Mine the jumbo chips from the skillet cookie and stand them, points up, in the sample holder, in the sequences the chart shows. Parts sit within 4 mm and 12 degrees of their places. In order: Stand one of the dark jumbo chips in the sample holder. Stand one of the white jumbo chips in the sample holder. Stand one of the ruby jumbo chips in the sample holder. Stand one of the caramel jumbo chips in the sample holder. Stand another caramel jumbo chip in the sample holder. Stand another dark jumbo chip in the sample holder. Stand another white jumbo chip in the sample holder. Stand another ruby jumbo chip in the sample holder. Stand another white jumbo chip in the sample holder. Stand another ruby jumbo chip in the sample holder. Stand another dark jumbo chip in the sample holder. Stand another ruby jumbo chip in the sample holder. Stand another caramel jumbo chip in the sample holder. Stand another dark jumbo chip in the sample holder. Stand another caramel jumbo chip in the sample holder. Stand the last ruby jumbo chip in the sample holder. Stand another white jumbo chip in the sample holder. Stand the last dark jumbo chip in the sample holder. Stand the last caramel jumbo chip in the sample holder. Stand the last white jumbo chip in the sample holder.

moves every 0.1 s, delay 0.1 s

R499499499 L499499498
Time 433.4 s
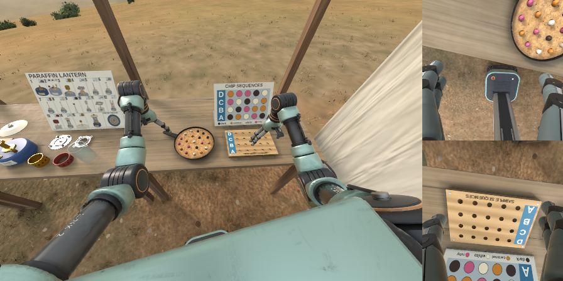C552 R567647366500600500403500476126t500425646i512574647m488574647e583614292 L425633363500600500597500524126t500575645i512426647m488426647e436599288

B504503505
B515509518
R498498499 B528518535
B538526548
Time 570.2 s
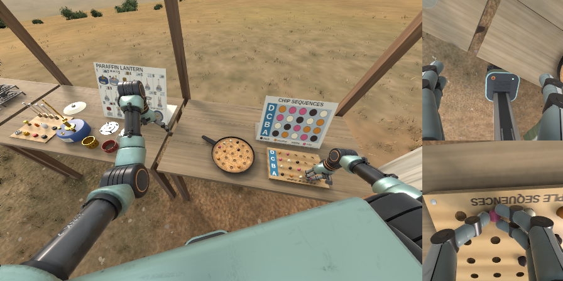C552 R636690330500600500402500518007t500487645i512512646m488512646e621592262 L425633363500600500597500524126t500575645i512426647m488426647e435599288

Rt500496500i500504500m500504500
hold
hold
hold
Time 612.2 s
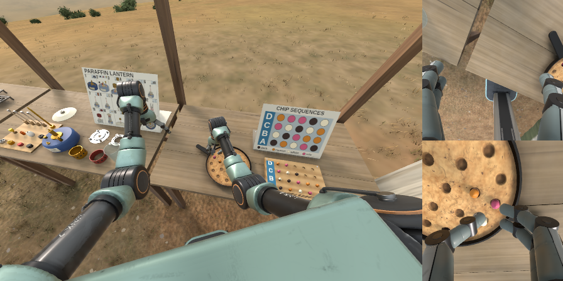C552 R503677365500600501402500518019t500481645i512517646m488517646e529619290 L425632363500600500597500524126t500575645i512426647m488426647e437600288

hold
hold
hold
hold
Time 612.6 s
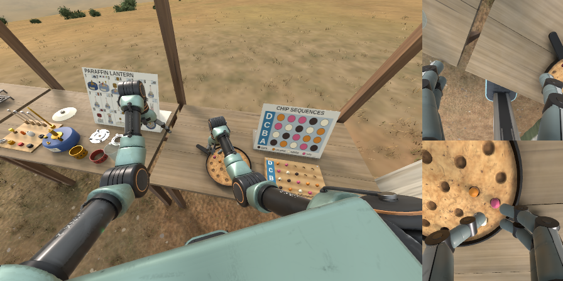C553 R503678365500600500402500518019t500481645i512517646m488517646e528618289 L425633363500600499597500524126t500575645i512426647m488426647e435598287

hold
hold
R500502500
R500505501
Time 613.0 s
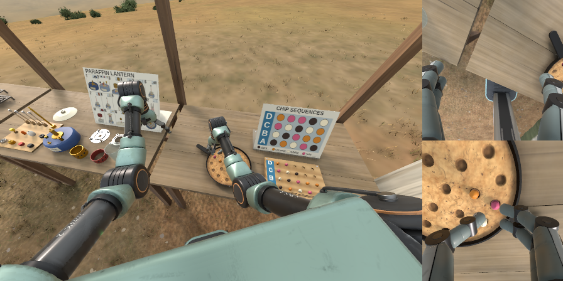C552 R503678366500600500402500518019t500481645i512517646m488517646e528618290 L425633363500600500597500524126t500575645i512426647m488426647e436599289

R499507500
R499506499
hold
hold
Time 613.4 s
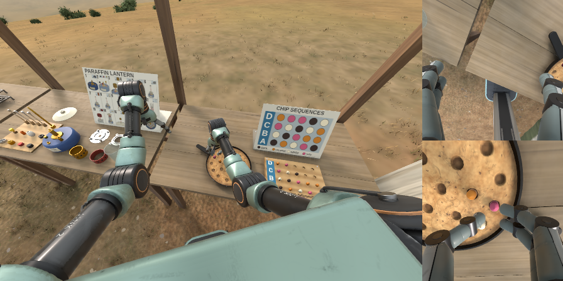C553 R502681366500600500402500518019t500481645i512517646m488517646e528618290 L425633363500600500597500524126t500575645i512426647m488426647e436599288

R500499499
hold
hold
R500503499
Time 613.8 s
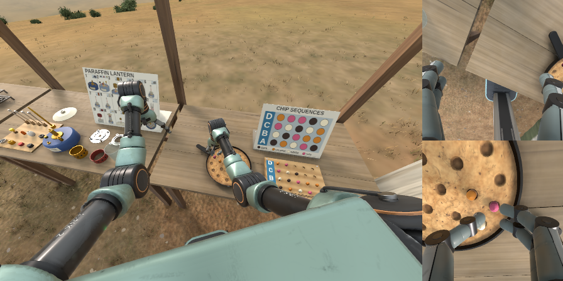C552 R502681366500600500402500518019t500481645i512517646m488517646e528618290 L425633363500600500597500524126t500575645i512426647m488426647e436599288

R500508499
R500513499
R500514500
R500513499
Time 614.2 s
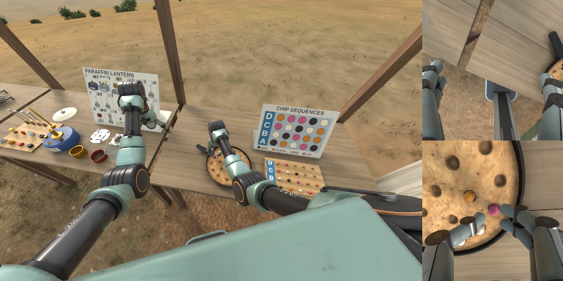C552 R502685366500600500402500518019t500481645i512517646m488517646e528618291 L425633363500600500597500524126t500575645i512426647m488426647e436599288

R501510499
R501506499
R500503499
R500501499
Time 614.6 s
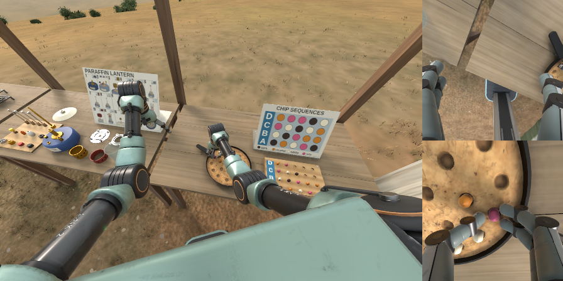C553 R502689366500600500402500518019t500481645i512517646m488517646e529617292 L425633363500600500597500524126t500575645i512426647m488426647e436599288

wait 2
Rt500503500i500496500m500497500
Rt500504500m500496500
Rt500504500i500496500m500496500
Rt500504500i500496500m500496500
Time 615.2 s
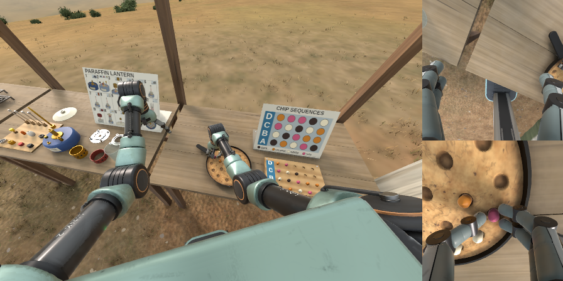C552 R502690366500600500402500518015t500483645i512515646m488515646e529617292 L425633363500600500597500524126t500575645i512426647m488426647e436599288

Rt500504500i500496500m500496500
Rt500504500i500495500m500496500
Rt500499500i500501500m500495500
Rt500502499i500499499m500499499
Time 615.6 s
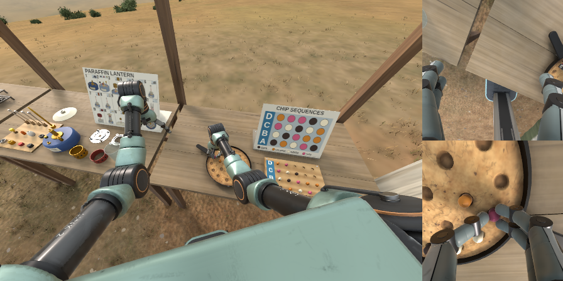C552 R502690366500600500402500518008t500486646i512512647m488511647e529617292 L425633363500600500597500524126t500575645i512426647m488426647e436599288

Rt500506497i500496498m500497498
Rt500510496i500493497m500495497
Rt500510496i500493497
Ri500493498m500494498
hold
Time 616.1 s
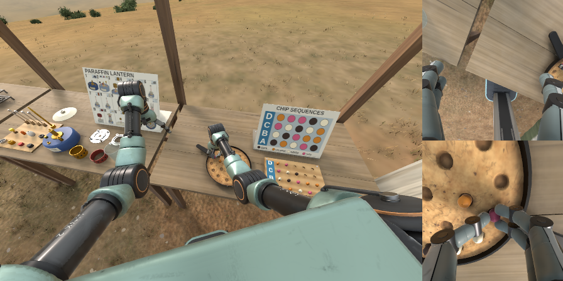C552 R502690366500600500402500518005t500488644i512511646m488510646e529617292 L425633363500600500597500524126t500575645i512426647m488426647e436599288

hold
R500498499
R500497499
R500495499
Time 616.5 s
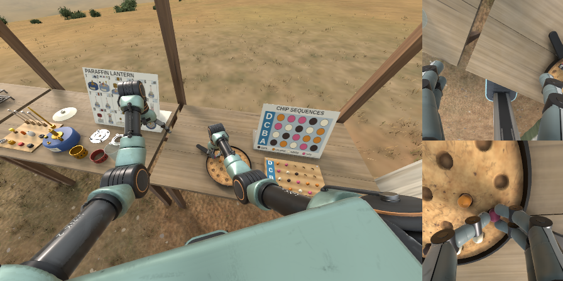C552 R502690366500600500402500518005t500488644i512511646m488510646e529617292 L425633363500600500597500524126t500575645i512426647m488426647e436599288

R500494498
R501491498
R502489499
R507485498
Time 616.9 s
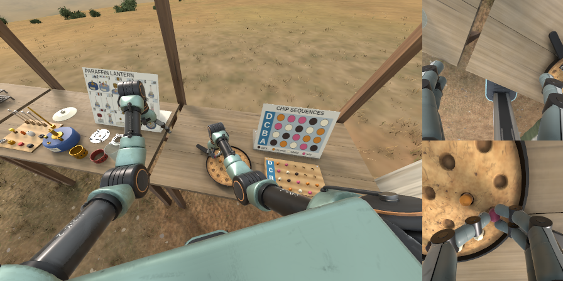C553 R502688366500600500402500518005t500488644i512511646m488510646e529617291 L425633363500600500597500524126t500575645i512426647m488426647e436599288

R515482497
R529481495
R541483494
R550490492
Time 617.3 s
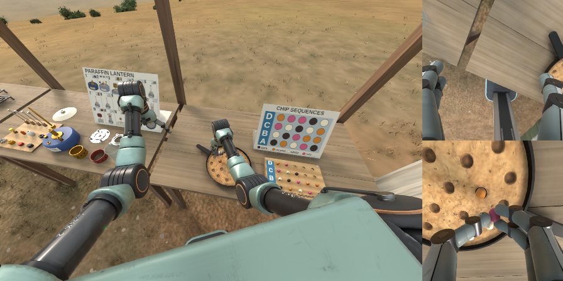C553 R509681365500600500402500518005t500488644i512511646m488510646e533620288 L425633363500600500597500524126t500575645i512426647m488426647e436599288

R554495492
R557498492
R556499492
R555499492
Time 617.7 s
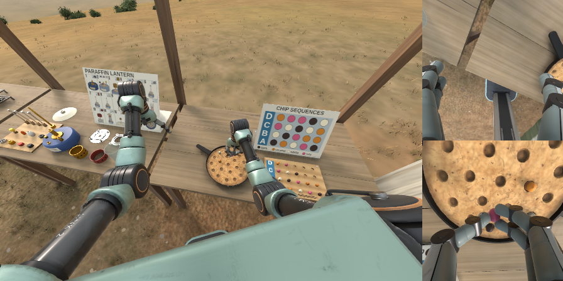C552 R531678362500600500402500518005t500488644i512511646m488510646e549625284 L425633363500600500597500524126t500575645i512426647m488426647e436599288

R556499491t500507498i500492497
R555499492
R556499492
R556499492
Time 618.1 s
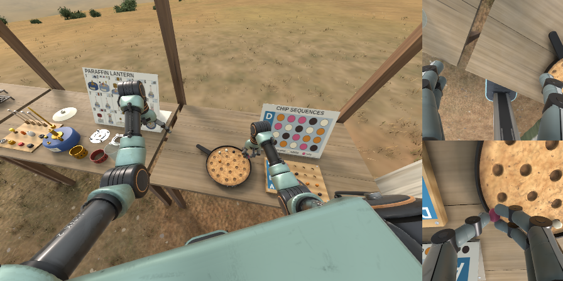C552 R554678359500600500402500518005t500488645i512511646m488509646e569625281 L425633363500600500597500524126t500575645i512426647m488426647e436599288

R555499491
R555499491
R556499491
R555499492
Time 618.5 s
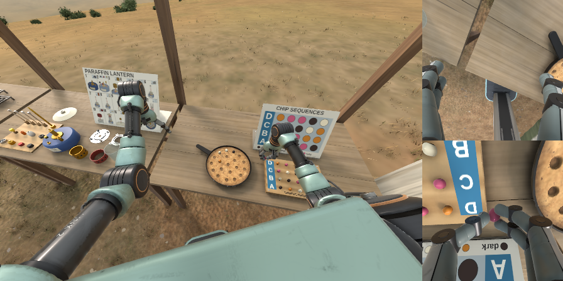C552 R578678356500600500402500518005t500488645i512511646m488509646e590618277 L425633363500600500597500524126t500575645i512426647m488426647e436599288

R554499492
R556501491
R555503491
R549504492
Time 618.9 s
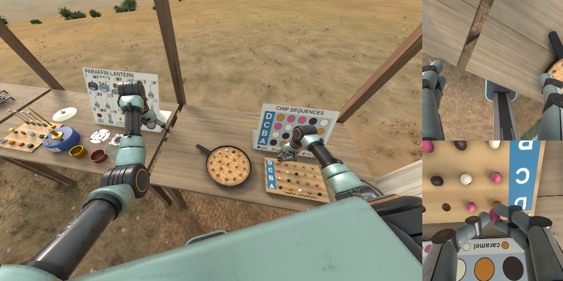C552 R602679353500600500402500518005t500488645i512510646m488509646e605608274 L425633363500600500597500524126t500575645i512426647m488426647e436599288

R545504493
R531503495
R518501496
R507499497
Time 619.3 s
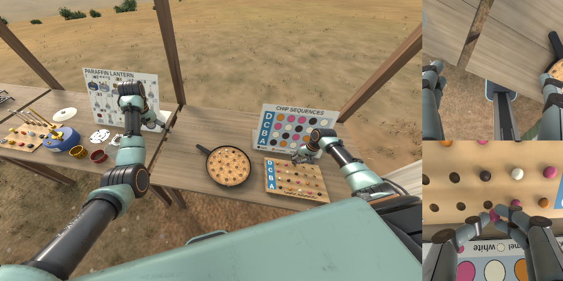C552 R621681351499600500402499518005t500488645i512510646m488509646e611602274 L425633363500600500597500524126t500575645i512426647m488426647e435599288

R502499498
hold
hold
hold
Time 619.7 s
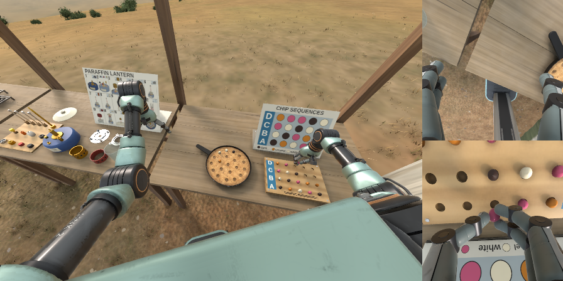C552 R623681351500600500402500518005t500488645i512510646m488509646e611601274 L425633363500600500597500524126t500575645i512426647m488426647e435599288

hold
R498498499
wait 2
R499498498
Rt500508496m500496498
hold
R499501499
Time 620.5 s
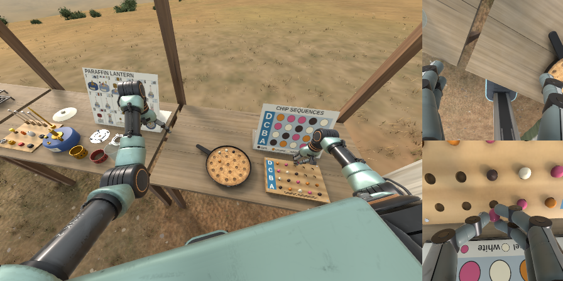C552 R622681350500600500402500518005t500488645i512510646m488509646e611601274 L425633363500600500597500524126t500575645i512426647m488426647e435599288

R499505498
R499510497
R500513497
R499512498
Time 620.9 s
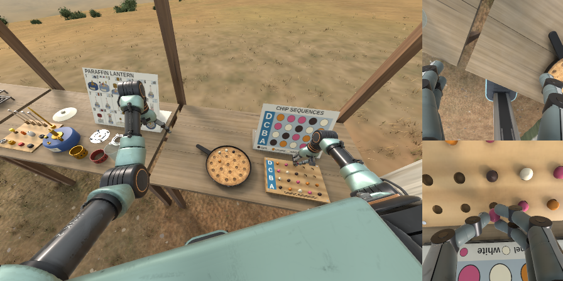C552 R622684350500600500402500518005t500488645i512511646m488510646e610603274 L425633363500600500597500524126t500575645i512426647m488426647e435599288

R499510499
R499507499
R499504499
R500502498
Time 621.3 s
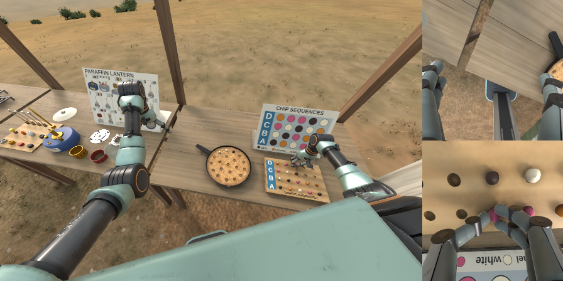C552 R622689350500600500402500518005t500488645i512511646m488510646e607605275 L425633363500600500597500524126t500575645i512426647m488426647e435599288

hold
hold
Rt500504498i500496498m500498499
Rt500501500i500499500m500500501
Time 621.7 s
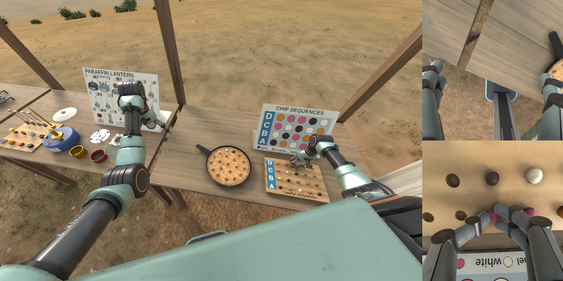C552 R622690350500600500402500518005t500488645i512510646m488510646e607606276 L425633363500600500597500524126t500575645i512426647m488426647e436599288

Rt500499500i500502500m500502500
Rt500497500i500503500m500503500
R499499499t500496500i500504500m500504500
Rt500496500i500504500m500504500
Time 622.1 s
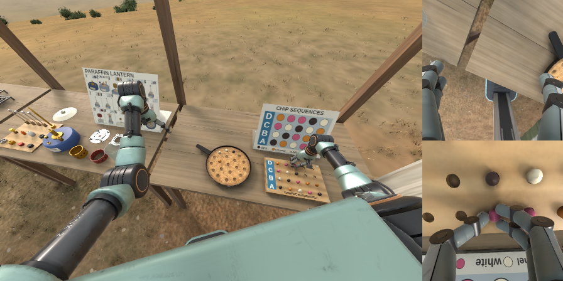C552 R622690350500600500402500518009t500486645i512512646m488512646e607606276 L425633363500600500597500524126t500575645i512426647m488426647e436599288

Rt500496500i500504500
hold
R500496499
R499491499
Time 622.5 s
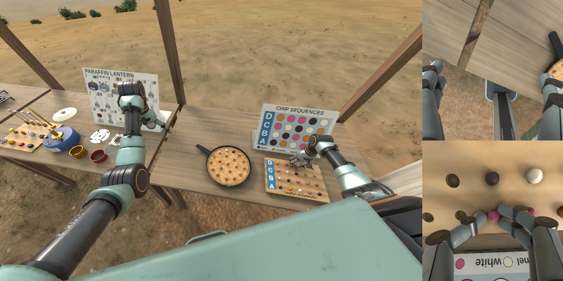C552 R622690350500600500402500518016t500482645i512516646m488515646e607606276 L425633363500600500597500524126t500575645i512426647m488426647e435599288

R499485498m500501500
R499480498t500500501
R493478500m500502501
R484478502
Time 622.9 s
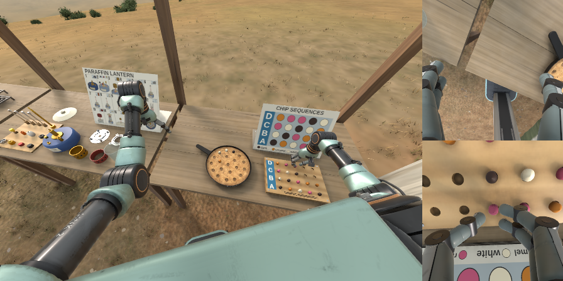C552 R622683350500600500402500518018t500482645i512517646m488516646e610603274 L425633363500600500597500524126t500575645i512426647m488426647e435599288

R472483505
R459490508i500501501
R449496510
R444498511
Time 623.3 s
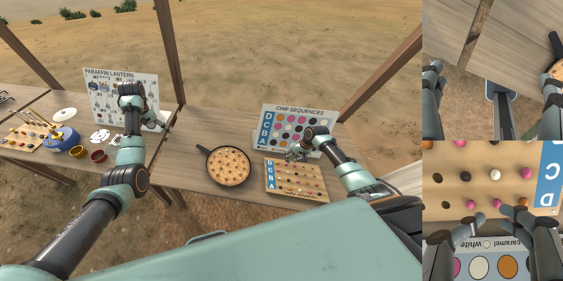C552 R608678353500600500402500518019t500482646i512517647m488517647e609604274 L425633363500600500597500524126t500575645i512426647m488426647e435599288

R444498511
R443499511
R443499511
R444499510
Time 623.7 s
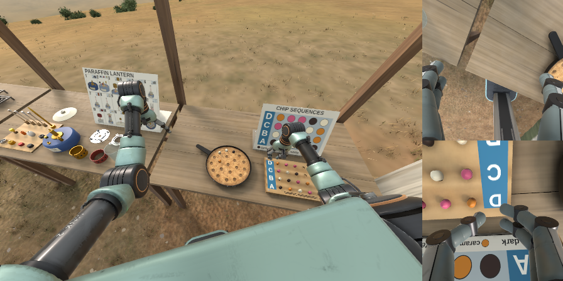C552 R585678358500600500402500518019t500482646i512518647m488517647e595615278 L425633363500600500597500524126t500575645i512426647m488426647e436599288

R444498510
R442499511
R444499511
R445499510
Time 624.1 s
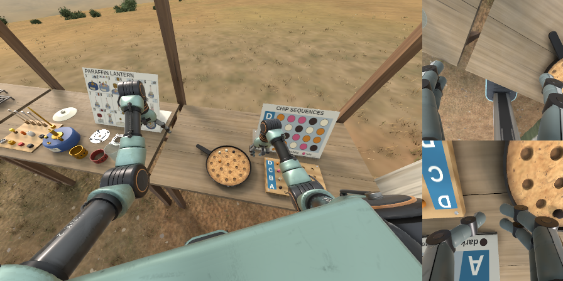C552 R561678363500600500402500518019t500482646i512518647m488517647e575622283 L425633363500600500597500524126t500575645i512426647m488426647e436599288

R444499511
R444499511
R445500510
R443502511
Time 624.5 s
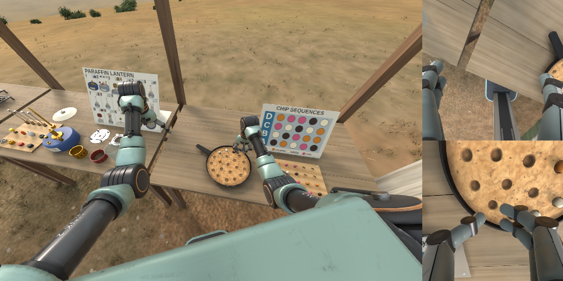C552 R537678368500600500402500518019t500482646i512518647m488517647e555623289 L425633363500600500597500524126t500575645i512426647m488426647e436599288

R447503510
R452504509
R462504507
R475502504
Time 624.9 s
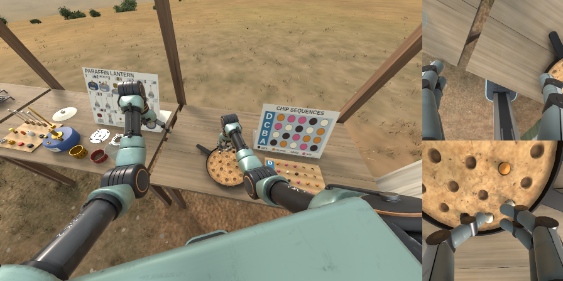C553 R516680373500600500402500518019t500482646i512518647m488517647e538617295 L425633363500600500597500524126t500575645i512426647m488426647e436599288

R487501501
R496500499
hold
hold
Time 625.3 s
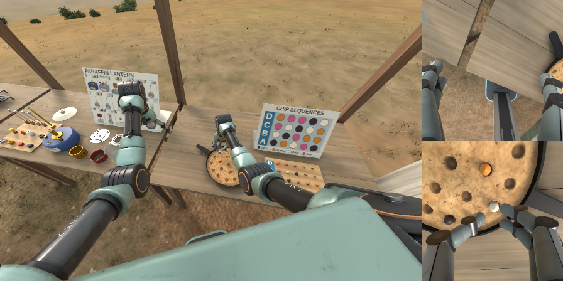C553 R511681374500600500402500518019t500482646i512518647m488517647e534615297 L425633363500600500597500524126t500575645i512426647m488426647e436599288

hold
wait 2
R502499500
hold
hold
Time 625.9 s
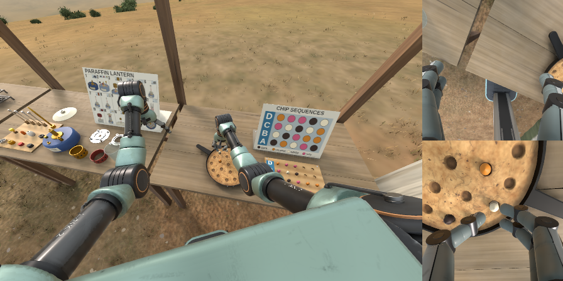C553 R511681374500600500402500518019t500482646i512518647m488517647e534615298 L425633363500600500597500524126t500575645i512426647m488426647e436599288

hold
R499503498
R499508498
R499512498
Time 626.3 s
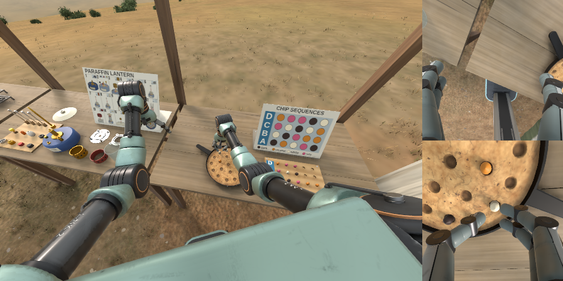C552 R511682374500600500402500518019t500482646i512518647m488517647e534615298 L425633363500600500597500524126t500575645i512426647m488426647e436599288

R500513498
R500512498
R500510498
R500506499
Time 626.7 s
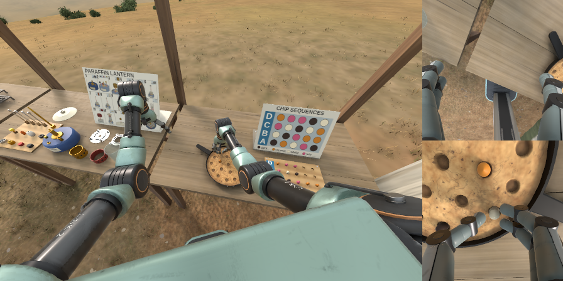C553 R511688374500600500402500518019t500482646i512518647m488517647e534614299 L425633363500600500597500524126t500575645i512426647m488426647e436599288

R500504499
R500501499
hold
Rt500504500i500495500m500495500
Rt500505500
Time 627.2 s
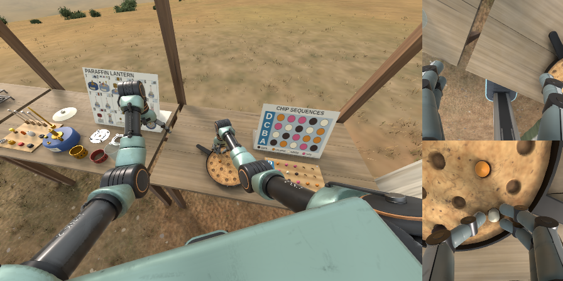C552 R510690374500600500402500518019t500482646i512517647m488517647e534613299 L425633363500600500597500524126t500575645i512426647m488426647e436599288

R501500498t500505500i500494500m500494500
Rt500505500i500494500m500494500
Rt500505500i500494500m500497500
Rt500501499i500499499m500498499
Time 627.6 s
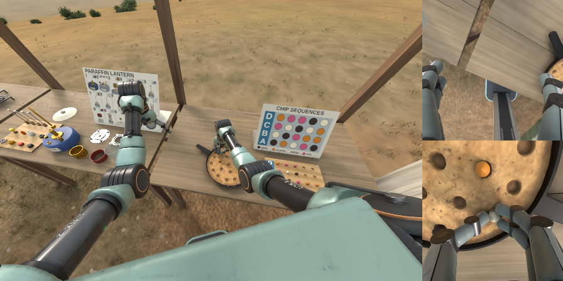C552 R511690374500600500402500518009t500486646i512512647m488512647e534613299 L425633363500600500597500524126t500575645i512426647m488426647e436599288

Rt500505498i500497498m500496498
Rt500508496i500494497m500493497
Rt500511496i500492497m500491497
Rt500510496
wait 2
R500499499
R500497499
